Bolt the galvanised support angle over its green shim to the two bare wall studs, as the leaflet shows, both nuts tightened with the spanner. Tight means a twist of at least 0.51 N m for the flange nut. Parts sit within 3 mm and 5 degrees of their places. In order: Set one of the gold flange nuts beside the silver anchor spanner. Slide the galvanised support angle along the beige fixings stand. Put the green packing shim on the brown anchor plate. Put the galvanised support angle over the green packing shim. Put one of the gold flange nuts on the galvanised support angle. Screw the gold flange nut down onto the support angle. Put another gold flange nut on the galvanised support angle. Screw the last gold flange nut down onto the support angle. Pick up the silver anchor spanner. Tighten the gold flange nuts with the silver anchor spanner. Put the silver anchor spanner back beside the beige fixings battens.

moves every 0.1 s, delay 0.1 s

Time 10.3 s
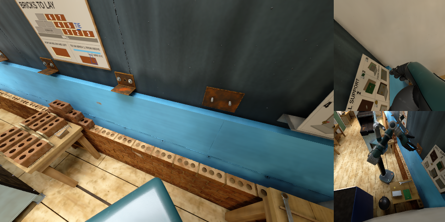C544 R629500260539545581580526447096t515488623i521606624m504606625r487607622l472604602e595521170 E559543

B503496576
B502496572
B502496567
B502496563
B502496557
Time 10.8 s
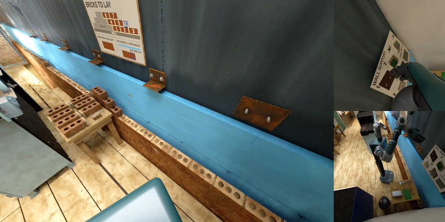C544 R629500260539545581580526447096t515488623i521606624m504606625r487607622l472604602e594521167 E559543

B502497551
B501497544
B501498538
B501498531
B501499524
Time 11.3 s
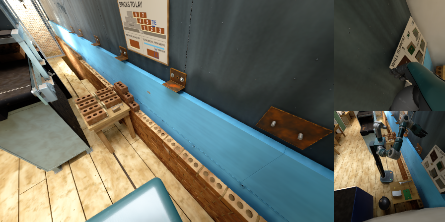C544 R629499260539545581580526447096t515488623i521606624m504606625r487607622l472604602e595521170 E559543

B500499516
B500500509
hold
hold
hold
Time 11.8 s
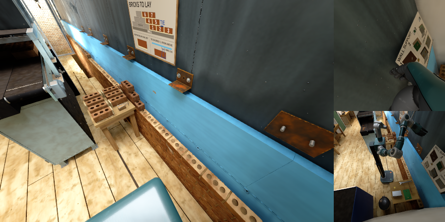C544 R629499259539545581580526447096t515488623i521606624m504606625r487607622l472604602e595521170 E559543

E495500
E478499
E452498
E420497
E389496
E363495
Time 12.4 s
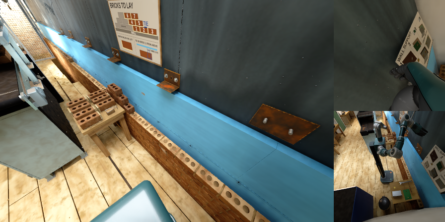C543 R622500278526545586588526459096t515488623i521606624m504606625r487607622l472604602e603521184 E550543

E344494
E334494
E332493
E339494
E354494
